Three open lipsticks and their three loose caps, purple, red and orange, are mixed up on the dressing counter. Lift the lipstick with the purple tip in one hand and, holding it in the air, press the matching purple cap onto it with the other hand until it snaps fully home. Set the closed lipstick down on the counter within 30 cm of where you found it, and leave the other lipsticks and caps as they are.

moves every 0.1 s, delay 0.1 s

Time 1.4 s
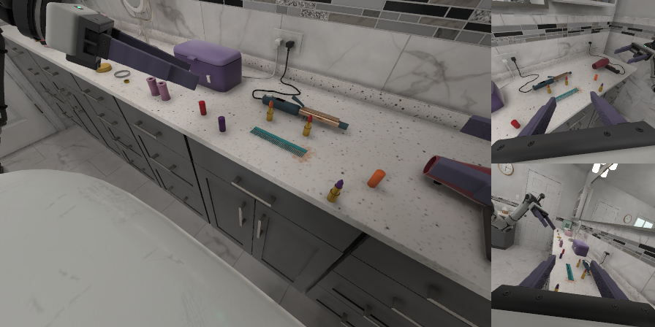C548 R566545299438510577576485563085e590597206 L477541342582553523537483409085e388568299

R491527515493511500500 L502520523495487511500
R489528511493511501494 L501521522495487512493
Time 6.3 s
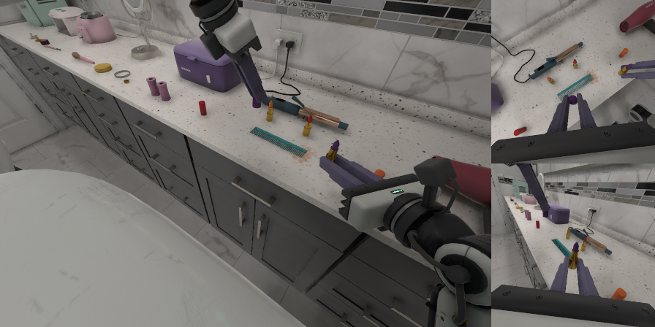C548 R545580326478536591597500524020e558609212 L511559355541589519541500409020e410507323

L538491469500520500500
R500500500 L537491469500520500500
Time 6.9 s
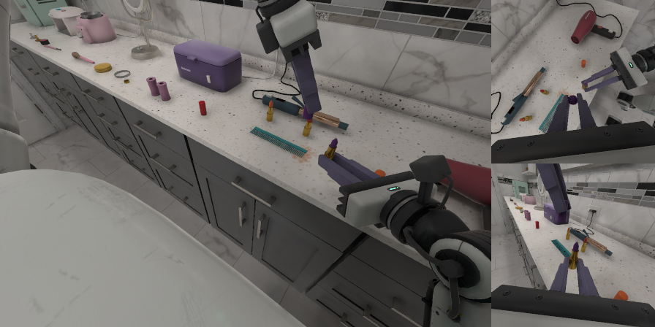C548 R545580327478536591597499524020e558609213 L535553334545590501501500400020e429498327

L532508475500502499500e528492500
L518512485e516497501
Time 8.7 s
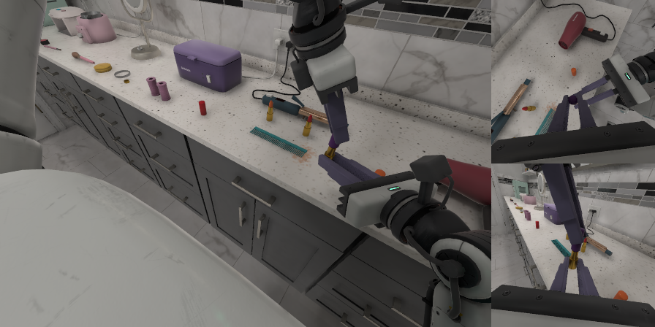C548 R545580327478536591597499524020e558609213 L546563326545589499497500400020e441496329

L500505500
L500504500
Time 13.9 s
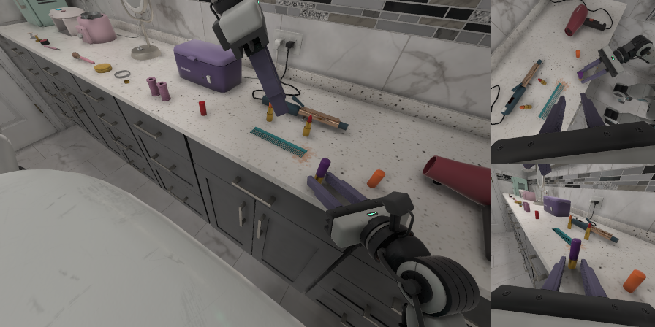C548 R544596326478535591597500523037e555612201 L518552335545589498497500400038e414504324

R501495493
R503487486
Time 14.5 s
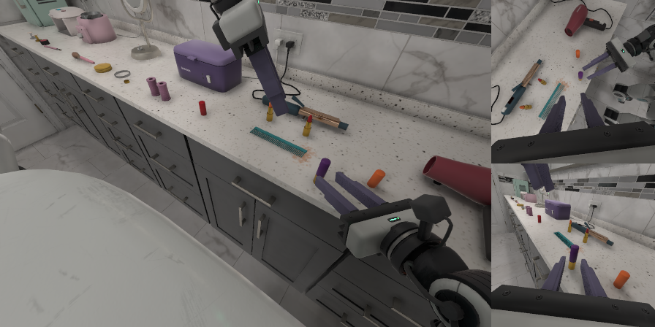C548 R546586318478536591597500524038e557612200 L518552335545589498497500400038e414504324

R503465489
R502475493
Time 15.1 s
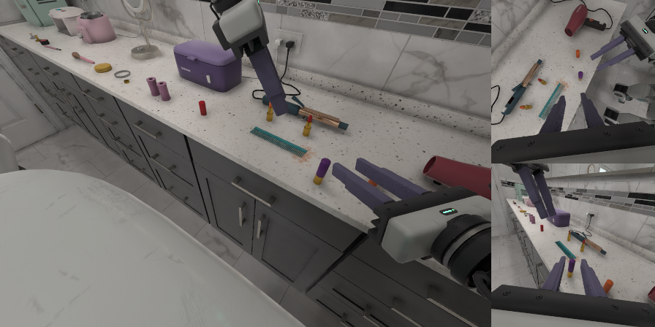C548 R547570312478536591597500524038e562609210 L518552335545589498497500400038e414504324

hold
hold
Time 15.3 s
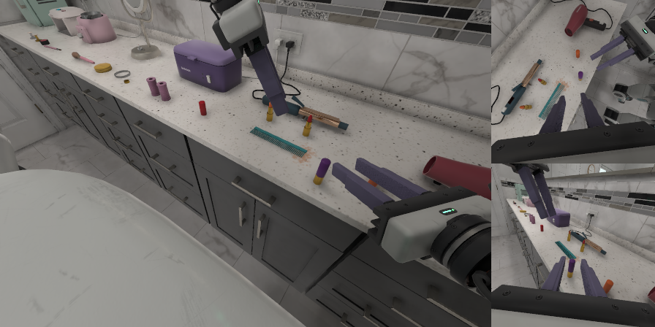C548 R547570312478536591597500524038e562609210 L518552335545589498497500400038e414504324

hold
hold
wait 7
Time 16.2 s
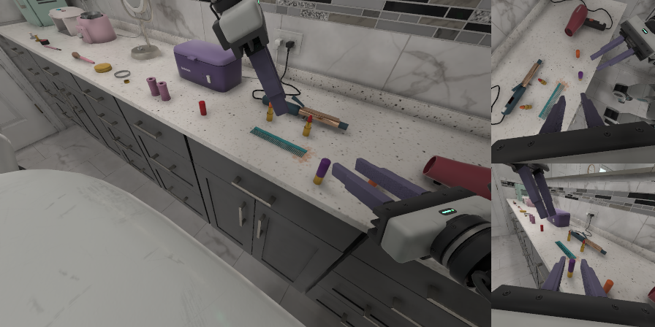C548 R547570312478536591597500524038e562609210 L518552335545589498497500400038e414504324

hold
hold
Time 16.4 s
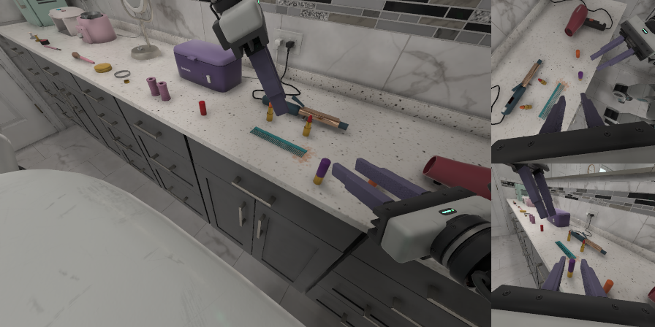C548 R547570312478536591597500524038e562609210 L518552335545589498497500400038e414504324

done
